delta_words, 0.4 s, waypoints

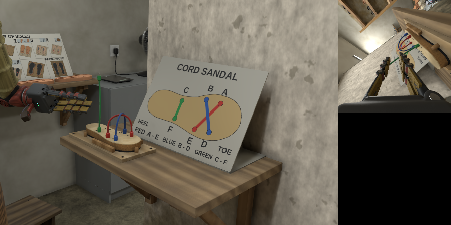R -262 274 1080, 95 -3 -32, 20 84 50, 28. Camera 407, 1 26 96, 100 -4 0

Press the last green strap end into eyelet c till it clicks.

R left 2 up 20 away 14 tipaway 37 ccw 2 tipright 15 open 12
